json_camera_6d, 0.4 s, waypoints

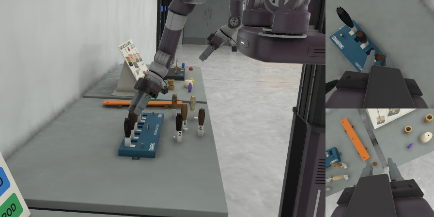R 201 -253 1660, -61 68 41, 32 -27 91, 46. L -103 7 1242, -49 87 -11, -59 -24 77, 29. Base. Camera 474, 3 -96 -29
{"right": {"position": [0.201, -0.253, 1.660], "rotation": [-0.725, -0.687, 0.057, 0.323, -0.265, 0.909], "gripper": 0.046}, "left": {"position": [-0.103, 0.007, 1.242], "rotation": [-0.644, -0.441, -0.625, -0.587, -0.238, 0.774], "gripper": 0.029}, "base": [0.000, 0.000, 0.000]}

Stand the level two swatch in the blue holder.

{"right": {"position": [0.201, -0.253, 1.660], "rotation": [-0.724, -0.687, 0.057, 0.323, -0.265, 0.909], "gripper": 0.046}, "left": {"position": [-0.101, -0.007, 1.238], "rotation": [-0.644, -0.441, -0.625, -0.586, -0.240, 0.774], "gripper": 0.029}, "base": [0.000, 0.000, 0.000]}
